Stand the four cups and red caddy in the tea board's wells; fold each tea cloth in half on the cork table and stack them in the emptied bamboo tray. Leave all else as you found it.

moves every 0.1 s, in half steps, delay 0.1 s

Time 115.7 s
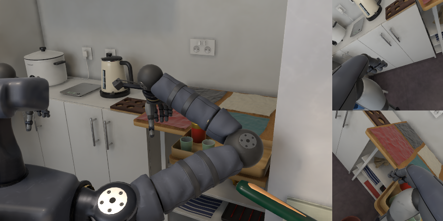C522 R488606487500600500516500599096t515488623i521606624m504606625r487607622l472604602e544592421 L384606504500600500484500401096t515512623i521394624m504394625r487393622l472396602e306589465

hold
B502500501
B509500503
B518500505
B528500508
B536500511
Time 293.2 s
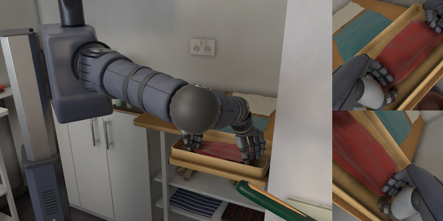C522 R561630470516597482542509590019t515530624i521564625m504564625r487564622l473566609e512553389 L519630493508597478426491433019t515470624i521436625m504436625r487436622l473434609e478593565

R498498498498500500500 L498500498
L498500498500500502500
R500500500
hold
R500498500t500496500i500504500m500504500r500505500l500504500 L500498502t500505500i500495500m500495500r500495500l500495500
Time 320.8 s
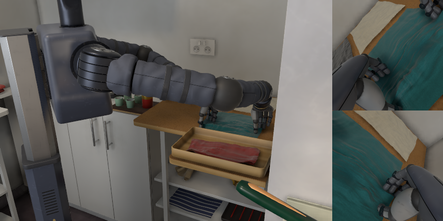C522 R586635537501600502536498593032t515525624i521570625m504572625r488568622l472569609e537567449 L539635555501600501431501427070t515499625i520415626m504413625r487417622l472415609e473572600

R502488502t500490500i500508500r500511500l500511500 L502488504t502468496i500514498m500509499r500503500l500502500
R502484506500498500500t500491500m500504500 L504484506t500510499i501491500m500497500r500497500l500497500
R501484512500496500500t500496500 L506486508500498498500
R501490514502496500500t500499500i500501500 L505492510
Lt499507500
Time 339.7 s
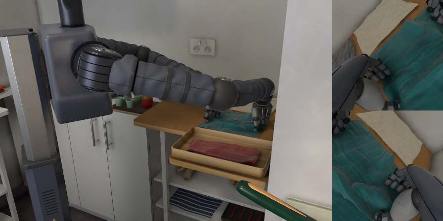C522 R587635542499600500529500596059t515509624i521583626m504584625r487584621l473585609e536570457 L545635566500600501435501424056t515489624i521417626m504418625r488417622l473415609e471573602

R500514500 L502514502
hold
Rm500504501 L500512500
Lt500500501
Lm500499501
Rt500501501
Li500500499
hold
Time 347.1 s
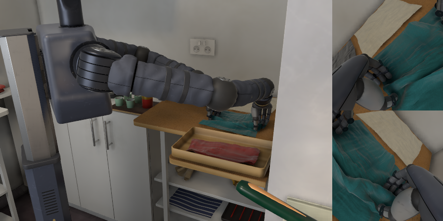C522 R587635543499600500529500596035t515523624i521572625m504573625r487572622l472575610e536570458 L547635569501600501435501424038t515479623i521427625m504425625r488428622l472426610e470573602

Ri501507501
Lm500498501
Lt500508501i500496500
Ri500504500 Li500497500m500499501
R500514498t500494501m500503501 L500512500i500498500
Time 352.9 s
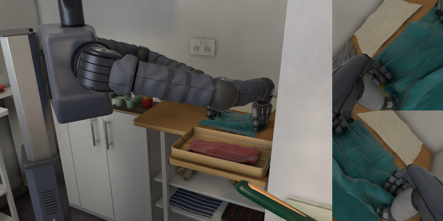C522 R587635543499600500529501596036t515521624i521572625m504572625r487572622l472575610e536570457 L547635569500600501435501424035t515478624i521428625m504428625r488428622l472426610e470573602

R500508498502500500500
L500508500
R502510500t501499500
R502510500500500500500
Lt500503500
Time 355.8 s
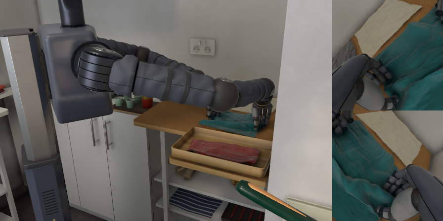C522 R587634543500600501529499596036t515521625i521572625m504572625r487572622l472575610e536570457 L548634569501600501435501424037t516480624i521429625m504428625r488428622l472426610e470573602

Lt499499500
hold
Rt499501499
hold
hold
hold
hold
hold
hold
hold
Rt500499500
hold
Rt501499500
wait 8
R500504500 L500504500
R500508500 L500506500
R500510500
R500510500
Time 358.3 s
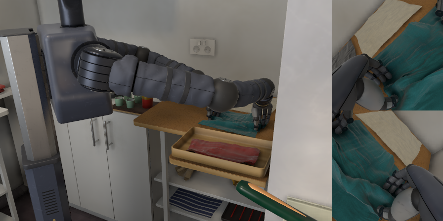C522 R587635543500600501529499596035t515522624i521572625m504572625r487572622l472575610e536571457 L548635569501600501435502424035t515478624i521429625m504428625r488428622l472426610e470574602

L500506502
Rm500501500
hold
hold
Lt500501501
Rt501500501
hold
L500508500
hold
hold
hold
Lt501502500
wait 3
Lt501503500
Rt502500499
hold
hold
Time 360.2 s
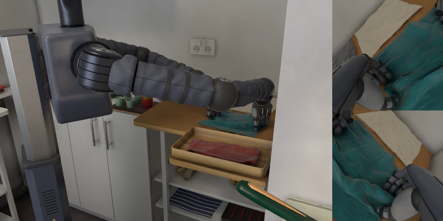C522 R587635543500600501529499596036t515521624i521572625m504572625r487572622l472575610e536570457 L547635569501600501435501424035t515478624i521429625m504428625r488428622l472426610e470574602

hold
hold
Lt501503501
Rt502501501
hold
Rm500500501
hold
hold
Rt502501500
hold
Rm500500499
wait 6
Rm500500501
hold
hold
Lt500504501
hold
Rm500501500
L500508500
hold
hold
L500508500
hold
hold
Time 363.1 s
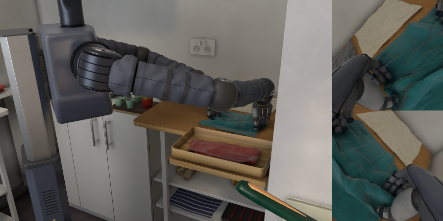C522 R587635543500600501529499596035t515522625i521572625m504572625r487572622l472575610e536570457 L548635569501600501435501424036t515479625i521429625m504428625r488428622l472426610e470574602

Rt503501501
hold
Lt501503500
hold
Rt502501500
hold
Rt502501499
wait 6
Rm500499500
hold
hold
Ri499500500
hold
hold
hold
Lt501502501
Rt502501501
hold
Ri501500500
hold
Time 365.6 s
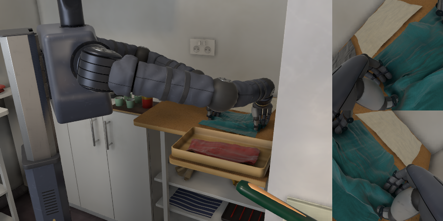C522 R587635543500600501529499596035t515522625i521572625m504572625r487572622l472575610e536570457 L548634569501600501435501424035t515478625i521429625m504428625r488428622l472426610e470574602

Rm500501500
hold
hold
Lt501503500
Rt501501500
hold
hold
Rt502501499
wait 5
Ri499500500
hold
Lt501502500
Rt502501501
Rm500500501
hold
hold
Lt501502501
Ri501500500
hold
Rm500500499
hold
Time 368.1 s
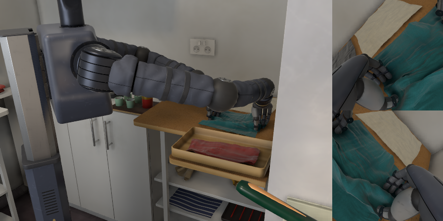C522 R587635543500600501529500596035t515522624i521572625m504572625r487572622l472575610e536570457 L548635569501600501435501424035t515478624i521429625m504428625r488428622l472426610e470574602

hold
hold
hold
hold
hold
Rt502501499
hold
hold
hold
hold
hold
Rt502501501
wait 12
Lt501502500
hold
hold
hold
Rt500501500m500498501l500499500
Rt500518500i500489501m500488502r500487501l500484500
Rl500483500
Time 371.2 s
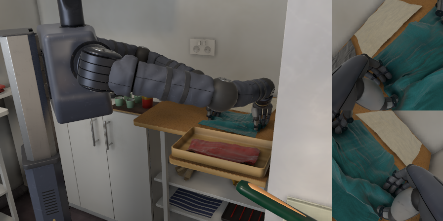C522 R587635543500600501529499596035t515522625i521571625m504571625r487572622l472574610e536570457 L548635569501600501435501424036t515478624i521429625m504428625r488428622l472426610e470574602

Ri500489500m500486499r500486500l501486499
Ri500490499m500487498r500492499
hold
hold
R500514492 Lt500501500
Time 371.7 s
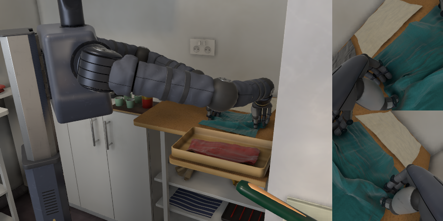C522 R587634544500600502529498596003t515539625i521555626m503560627r487555622l473557609e536571457 L548635569501600501435501424036t515479624i521429625m504428625r488428622l472426610e470574602

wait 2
Lt499486500i500511501m500513501r500515500l500514500
Lt499482500i500513500m500515499r499515499l500516500
Li500515499m500516498r500516498l501514499
Li500514496m501514496r501509498
Lr501505499
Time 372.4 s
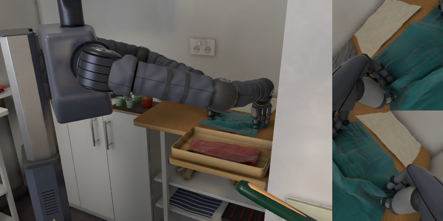C522 R587634543500600502529498596003t515539625i521555626m503559627r487555622l473557609e536571457 L547634569501600501435501424011t514469625i521443625m504444624r487444621l472442609e470574602

hold
hold
hold
hold
Rt500506500i500494500m501497499r500494500l500495500 L502502506t502503498i500485503m499485503r499488501l500492500
R500512494 L502494506
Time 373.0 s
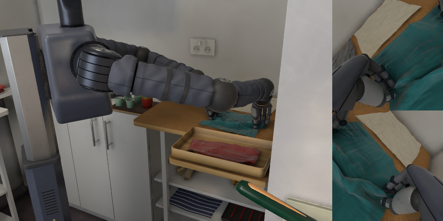C522 R587634543500600502529498596002t515540625i522554626m504559627r487554622l473556609e536571457 L547634569501600501435501424005t514466625i521447623m505447623r488445621l473441609e470574602

R500510494t500506500i499493499r500494500l500495500 L504484502t501505499r500490501l500491500
Rt500506498i499494498m500496499l500496500 L502478498
Rt501513495i498490497m500494498r500498499 L500482498t500501501
Rt502522492i498485495m500491497 L500490500
Rt502524492i498485494 L502494500
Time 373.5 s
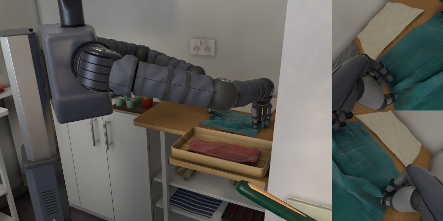C522 R587634543500600501529499596000t515541625i521554627m504555626r487547621l472549609e536571457 L547630569501600501435502424022t515472625i521435625m504435625r488435621l473433609e470572603

Rt502523492
hold
Ri499483494m501492497
Rt503522492
hold
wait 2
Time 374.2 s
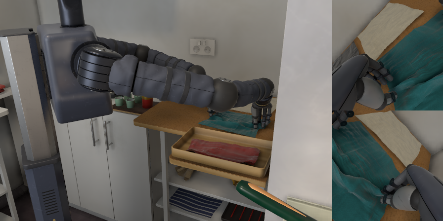C522 R587634543500600502529499596000t515542626i522555627m504555627r487547621l472549609e536571457 L547630569501600501435502424022t515472625i521435625m504435625r488435621l473433609e470572603

L502502498
L502502496
hold
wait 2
Lt498511500i500503500m500504501r499504501l499504501
Lt498512500
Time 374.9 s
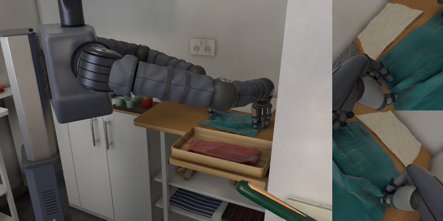C522 R587634543500600502529499596000t515542626i522555627m504555627r487547621l472549609e536571457 L548630569501600501435502424023t515474625i521436626m504436625r488436622l472433609e470572603

Lt498512500i500503500l500504500
Lt499510499i500503500m500505499r501505499l501505499
Li500503500
Li500503500
Li500504500r500501500
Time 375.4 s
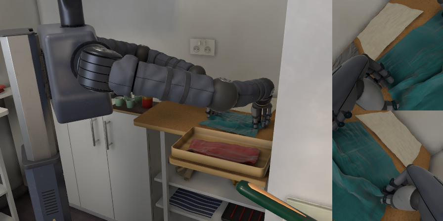C522 R587634543500600502529499596000t515542626i522555627m504555627r487547621l472549609e536571457 L548630569501600501435502424032t513489624i521441626m504442625r488443622l472440609e470572603

hold
hold
hold
L504500502
L508500506500502500500
L513502511500506500500
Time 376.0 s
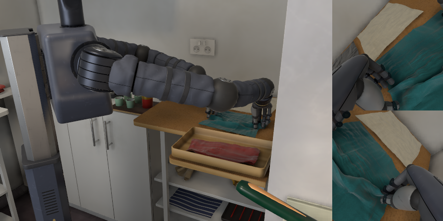C522 R587634543500600502529499596000t515542626i522555627m504555627r487547621l472549609e536571457 L548630569501600501435502424031t513489624i521444626m504443625r488443622l472440609e470572603

L517504515500506500500
L513510511500504500500
L506518504
L502520500
L502514500
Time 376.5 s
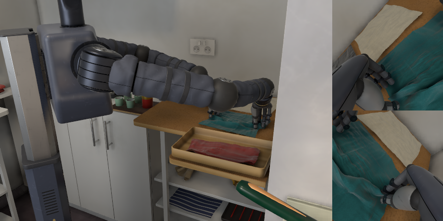C522 R587634543500600502529499596000t515542626i522555627m504555627r487547621l472549609e536571457 L551633572501600501432502427031t513489624i521444626m504443625r488443622l472440609e470573603

L502508498
hold
hold
hold
L500502500
L500506500
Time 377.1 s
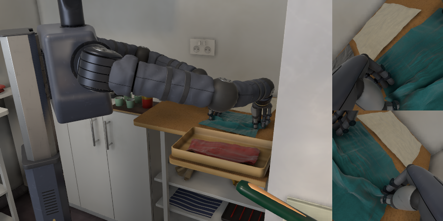C522 R587634543500600502529499596000t515542626i522555627m504555627r487547621l472549609e536571457 L551634572501600501432502427031t513489624i521444626m504443625r488443622l472440609e470573602

L502510500
L502512500
L500512500i500499500
Ri498483494
L500510500
L500508500
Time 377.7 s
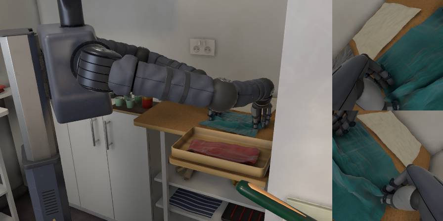C522 R587634543500600502529499596000t515542626i524553627m504555626r487547621l472549609e536571457 L551635572501600501432502427031t513490624i521444625m504443625r488443622l472440609e470574602

Rt502523492m500492497
L500506500
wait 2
Rm501492497 Lt500492501
hold
Lt500492501
Rt502523491 Lt500490500
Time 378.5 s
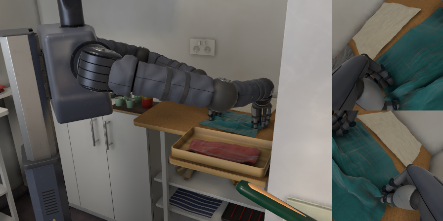C522 R587634543500600502529498596000t515542626i524553627m504554627r487547621l472549609e536571457 L550635571501600501432501427029t513487625i521443625m504443625r488443622l472440609e470574602

Lt501489500
Lt501488500
Lt501487499
L504508504t500485499
Lt500485498
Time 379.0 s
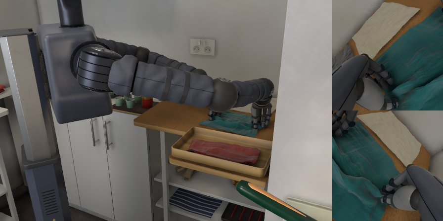C522 R587634543500600502529498596000t515542626i524553627m504554627r487547621l472549609e536571457 L550635571501600500432501427025t512483625i521443625m504443625r488443622l472440609e470574602

Lt500485498
Lt500486498
Lt501486498
Lt501487498
Lt501488498
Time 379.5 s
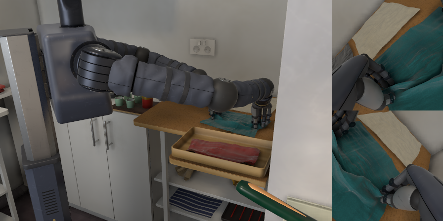C522 R587634543500600502529498596000t515542626i524553627m504554626r487547621l472549609e536571457 L551635571501600501432501427008t512467623i521444625m504444625r488443622l472440609e470574602

Lt502491499
Lt504492500
L500506502500500502500t504492499
L502502500500500500500t505492499
L502504502500500500500t504493498
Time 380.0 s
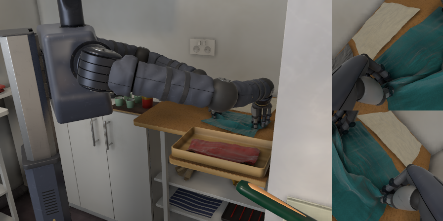C522 R587634543500600502529498596000t515542626i524553627m504554626r487547621l472549609e536571457 L551635571501600501432501427000t515458623i521443625m504443625r488443622l472440609e470574602

L502506504
hold
hold
Lt502497499
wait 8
Lt500503501i500505500m500504500r500505500l500504500
hold
Li500506500m500505500r500505500l500505500
Li500506499m500505500r500505500l500505500
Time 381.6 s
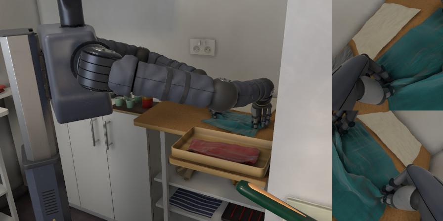C522 R587634543500600502529499596000t515542626i524553627m504554626r487547621l472549609e536571457 L551635572502600501432502427000t515461624i521446626m504445625r488447622l472444609e470574602

Li500507498m500505500r500505500l500505500
Li499505499m500501500l500505500
Lt500492498i499505499m501502499
Lt501486496i499508497m501504498r500501500
Lt502482494i499510496m500505497
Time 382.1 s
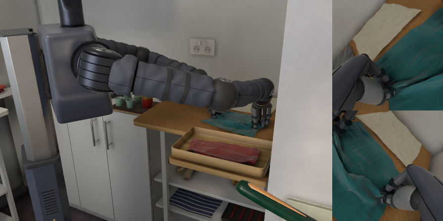C522 R587634543500600501529499596000t515542626i524553627m504554626r487547621l472549609e536571457 L551634572502600501432502427000t515463625i521449626m504447626r488452622l472451609e470574602

hold
Lm500505498
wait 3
R502508496 L500504500500500502500
R502504496 L500500498
R502498496 L500492498
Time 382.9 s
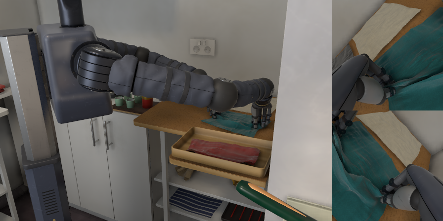C522 R587634543500600501529499596000t515542626i524553627m504554626r487547621l472549609e536570457 L551635572501600501432501427000t515462625i522448626m504449625r488453622l472451609e470574602

R504490496 L498486498
R504482500 L498480500
R502476504502500498500 L498476500502500500500
R502476506 L498476502
R506476504 L498478502
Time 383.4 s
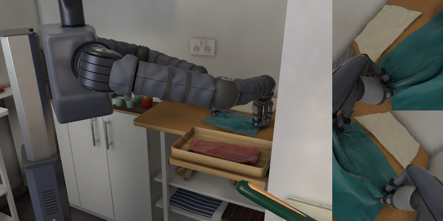C522 R588630543500600502529498596000t515542626i524553627m504553627r487547621l472549609e536568456 L551630572501600502432502427000t515462625i522448626m504449625r488453622l472451609e470572603

R506478506 L498480502500500498500
R504482506502500500500 L500482502
R502488502 L500486502
R502492500 L498490500502500500500
hold
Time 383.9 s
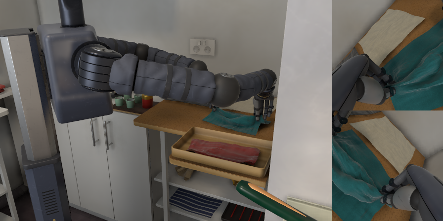C522 R589626544500600503529497596000t515542626i524553627m504553627r487547621l472549609e537567457 L550625572502600502432502427000t515462625i522448626m504449625r488453622l472451609e470570604

L500500500
hold
hold
hold
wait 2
L498500500
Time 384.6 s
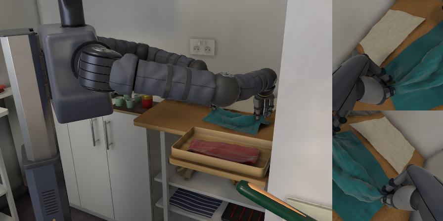C522 R589626545500600503529497596000t515542626i524553627m504553627r487547621l472549609e537567457 L550625572502600503432503427000t515462625i522448626m504449625r488453622l472451609e470570604

hold
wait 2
R500494502500502498500 L500496500
R502486504 L500490502
R504478506502504500500 L500482504500502498500
R505472510502506500500 L498478506500502496500
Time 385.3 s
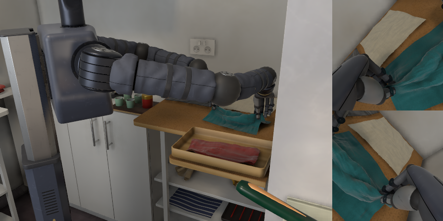C522 R589623545501600503531497595000t515542626i524553627m504553627r487547621l472549609e537566457 L550623572502600503432503427000t515462625i522448626m504449625r488453622l472451609e470569605

R507466514502506498500 L499470510500504496500e493478516
R507462516504506498500 L501462512498506494500
R509462516504508498500 L501458514498504494500
R511462519504508498500 L501458516500504494500
R511464523504502498500 L505460518502500496500
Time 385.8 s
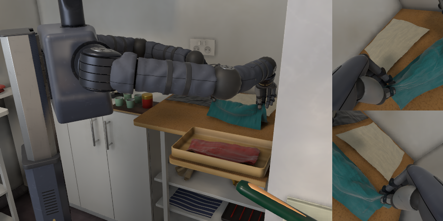C522 R592613550502600506537493593000t515542626i524553627m504553627r487547621l472549609e538561459 L550613576507600502429507430000t515462625i522448626m504449625r488453622l472451609e467564610

R513466525504496498500 L505464522504494496500
R515470527504494498500 L507464522504492496500
R515472527504494498500 L509466522504494496500
R513476525504494498500 L507476520502496498500
R511478523504496498500 L503484514502496498500
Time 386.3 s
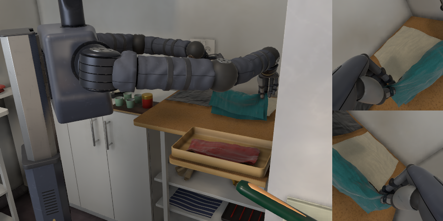C522 R595605557503599510532489594000t515542626i524553627m504553627r487547621l472549609e536559469 L552604582510599506433511427000t515462625i522448626m504449625r488453622l472451609e466560611

R509484516502498498500 L502490508
R507490512502498498500 L502494504
R504496506
hold
hold
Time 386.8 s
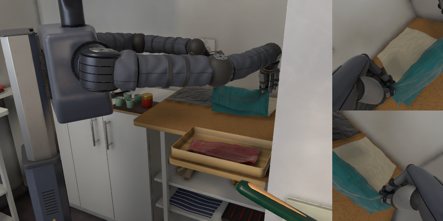C522 R597603560504599512530487594000t515542626i524553627m504553626r487547621l472549609e535558474 L553603583511599506434512426000t515462625i522448626m504449625r488453622l472451609e466560611

hold
hold
hold
hold
hold
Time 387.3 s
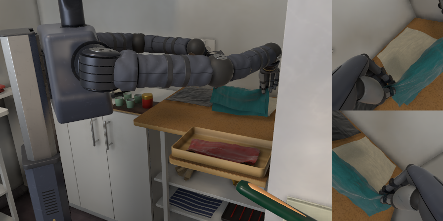C522 R597603560504599512531487594000t515542626i524553627m504553626r487547621l472549609e535558474 L553603583511599506434512426000t515462625i522448626m504449625r488453622l472451609e466560611

hold
hold
hold
hold
hold
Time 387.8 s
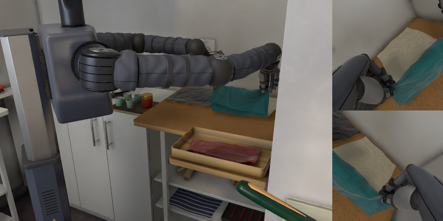C522 R597603560504599512531487594000t515542626i524553627m504553626r487547621l472549609e535558474 L553603583511599506434512426000t515462625i522448626m504449625r488453622l472451609e466560611

hold
R498502496 L498504498
R496508492 L496508494
R495516488e507502480 L493516488
R493520486 L491520484
R489524481 L491524480e504506494
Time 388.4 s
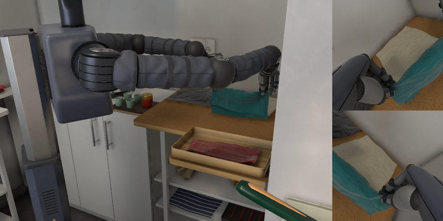C522 R596606558504599512531487594000t515542626i524553627m504553626r487547621l472549609e536559470 L551606581511599506434512426000t515462625i522448626m504449625r488453622l472451609e466561611

R487528479 L489528477
R489530475 L487530477
R489532475 L487530477
R487530477 L489528475
R487530477 L487530475502500498500
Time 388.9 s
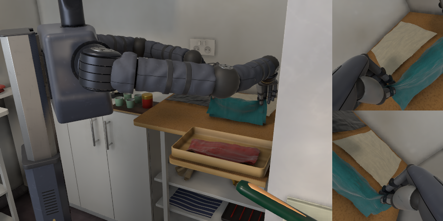C522 R593614552504599512531487594000t515542626i524553627m504553626r487547621l472549609e537563460 L549614575511599506434512426000t515462625i522448626m504449625r488453622l472451609e467565609

R487530475502500500500 L487530477
R487528475 L487528477
R487528475 L487528475
R487528475502500500500 L487528475
R485528475 L485528475502500498500e507512488
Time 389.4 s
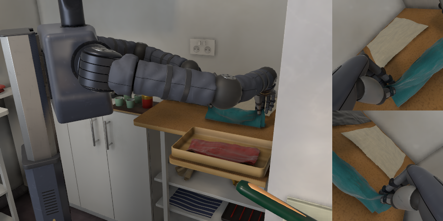C522 R589622545504599513531486594000t515542626i524553627m504553626r487547621l472549609e537568451 L545622568512599507434513426000t515462625i522448626m504449625r488453622l472451609e468571606

R485526473502500498500 L485528473
R485526471504500498500 L485524471502500498500
R485524471 L485524471502500498500
R485522471502500500500 L485522471502500498500
R485520471502500500500 L483520471502500498500
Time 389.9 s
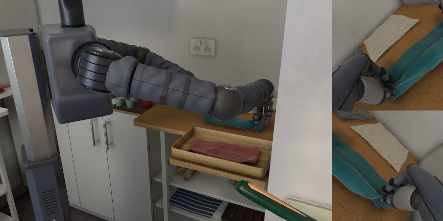C522 R586629537505599516530483594000t515542626i524553627m504553626r487547621l472549609e535572441 L542629561514599510434516426000t515462625i522448626m504449625r488453622l472451609e470575602

R485518473e494500468 L485516473
R487514477 L487514475
R491508482 L491510482
R493506488 L495506488
L496502494
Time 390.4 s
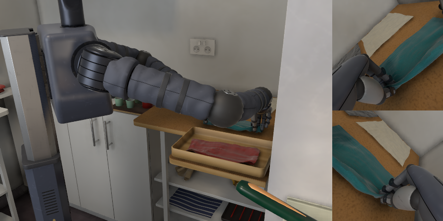C522 R583632532505598516531483594000t515542626i524553627m504553627r487547621l472549609e534572435 L539632555514598510434517427000t515462625i522448626m504449625r488453622l472451609e471578599

hold
R500500500
hold
Lt501484494
R500500498t502513495i497492497m500499498r500506501l499505501 Lt501491496i499504498m500498499r499494500l499495501
R498500496498500500500t501495499i497506500m500510499r499516501l498516501 L498500498500500502500t500505499i499490500m500488500r500488500l499486501
R496500494496500500500t500482499i498517500m500516499r499519501l500522500 L496500494498498504500t500515500i499480501m500484500r499478500l500479500
R494500492496500502500t501479499i498521500m501517500r501512500 L497500490496498504500t500518500i499482499m500483500r500484500l501484500
